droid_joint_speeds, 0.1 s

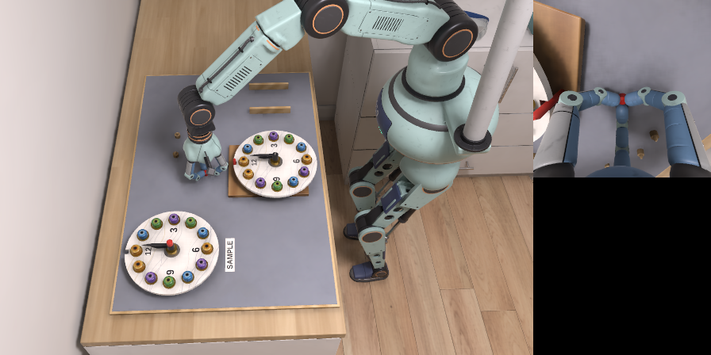R joints -18 57 69 -2 50 33, 594 192 17, 0 0 -100, 97 -24 0, 8, tips 0 -12 133, 11 6 133, -10 6 133. Torso joints 309. Base. Camera 469 1031 1126, -3 -59 -81, -100 4 0

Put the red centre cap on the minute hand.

[0.00, -0.01, 0.01, 0.00, -0.01, 0.00, 1.00, 0.000, 0.000, 0.000, 0.000, 0.000, 0.000, 0.000, 0.000, 0.000, 0.000, 0.000, 0.000, 0.00]
